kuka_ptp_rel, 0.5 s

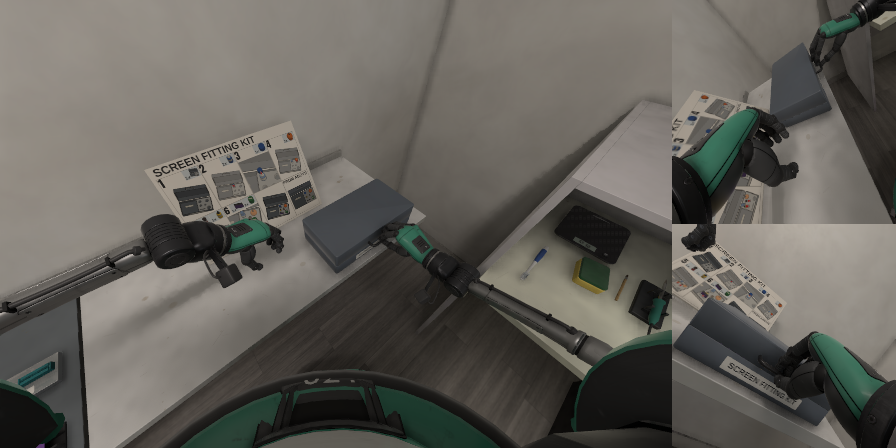R joints 4 52 -39 96 27 17 14, 473 -167 68, 59 42 -69, 56 41 72, 3, tips 15 38 124, 22 56 126, 4 57 125, -13 56 122, -28 50 109. L joints 22 67 -44 132 46 -48 20, 379 142 152, 7 -6 -100, -77 63 -9, 41, tips 15 -19 124, 21 -75 125, 4 -75 125, -13 -76 122, -28 -78 109. Torso joints 352. Base. Camera 93 -3 605, 64 -3 -77, -5 -100 0

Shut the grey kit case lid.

R: PTP_REL {A1 -0.10, A2 -0.09, A3 0.13, A4 -0.02, A5 0.08, A6 0.33, A7 -0.35}
R: GRIP(10.5)
R: SET_thumb({thumb_x -0.6, thumb_y -16.1, thumb_z 4.5})
R: SET_index({index_x 1.6, index_y 14.0, index_z 4.3})
R: SET_middle({middle_x -0.3, middle_y 7.9, middle_z 1.6})
R: SET_ring({ring_x -0.7, ring_y 5.8, ring_z 1.0})
R: SET_little({little_x -0.2, little_y 3.3, little_z 0.0})
L: PTP_REL {A1 -0.05, A2 0.08, A3 0.01, A4 -0.01, A5 0.03, A6 0.11, A7 -0.02}
L: GRIP(41.2)
